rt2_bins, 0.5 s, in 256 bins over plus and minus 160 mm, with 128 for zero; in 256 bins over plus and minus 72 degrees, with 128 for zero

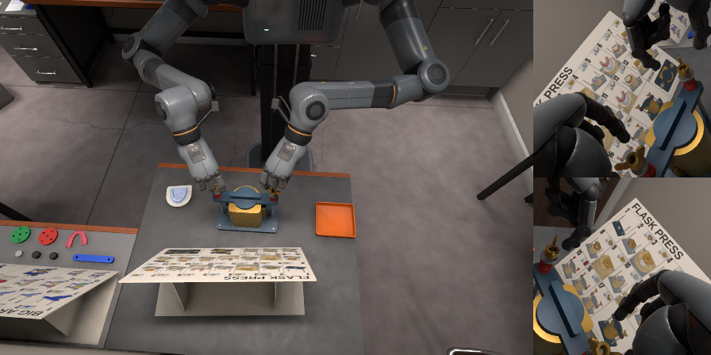R 537 -218 232, -1 1 -100, 90 44 0, 32, tips 17 13 123, 26 79 125, 6 44 75, -13 41 67. L 530 -49 231, 0 0 -100, -83 55 0, 32, tips 17 -13 123, 27 -79 125, 6 -44 75, -13 -40 67. Base. Camera 931 -74 926, -50 0 -86, 0 100 0

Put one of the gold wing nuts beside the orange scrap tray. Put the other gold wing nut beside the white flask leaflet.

0 128 128 128 128 128 128 170 128 128 128 128 128 128 128 128 128 128 128 128 140 125 128 128 128 128 171 128 128 128 128 128 128 128 128 128 128 128 128 128 128 128
